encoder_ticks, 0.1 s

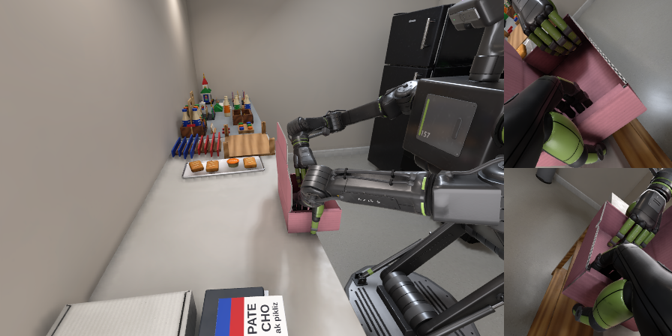R joints 51 46 -52 101 99 -70 -44, 431 -119 866, -6 14 -99, 7 99 14, 32, tips 15 23 124, 21 70 125, 4 70 125, -12 70 121, -27 73 109. L joints 88 34 -103 82 125 -54 -65, 490 77 857, 1 -2 -100, 13 99 -2, 53, tips 15 -13 124, 22 -81 125, 4 -81 125, -13 -81 121, -28 -83 109. Torso joints 375. Base. Camera 687 616 1312, -6 -90 -44, -99 9 -5
2626,2570,1451,3193,3169,1251,1548,32,15,23,124,21,70,125,4,70,125,-12,70,121,-27,73,109,3052,2438,877,2984,3474,1432,1310,53,15,-13,124,22,-81,125,4,-81,125,-13,-81,121,-28,-83,109,375,0,0,2048

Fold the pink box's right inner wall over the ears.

2636,2564,1441,3194,3154,1243,1564,32,15,23,124,20,70,125,4,70,125,-12,71,121,-27,73,109,3048,2431,862,2977,3460,1430,1315,50,15,-13,124,21,-82,125,4,-74,125,-13,-80,121,-28,-83,109,375,0,0,2048
